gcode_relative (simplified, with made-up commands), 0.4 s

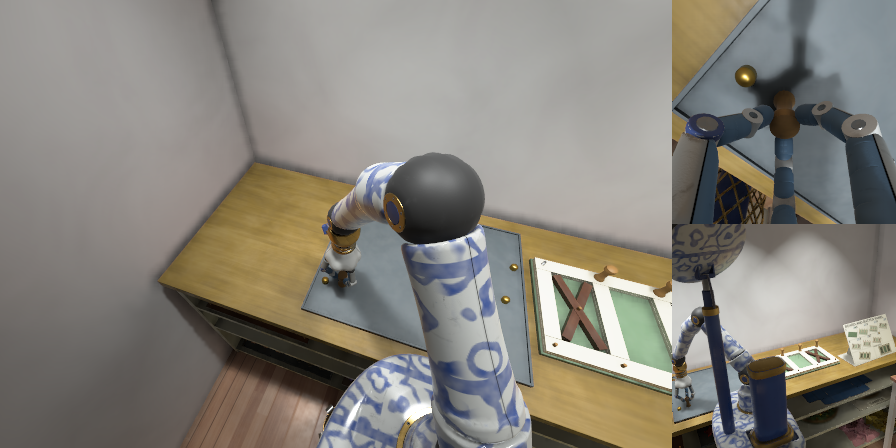R 390 288 62, 1 0 -100, 33 -94 0, 23, tips 0 -19 146, 17 10 146, -17 9 146. Base. Camera 12 176 775, 60 21 -78, 33 -94 0

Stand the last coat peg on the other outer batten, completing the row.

G91 G1 X8.1 Y-19.7 Z26.0 A0.0 B0.0 C2.3 S7.6
M100 (thumb) 0.0 -2.0 1.0
M100 (index) 2.8 1.7 2.0
M100 (middle) -2.9 2.7 1.9
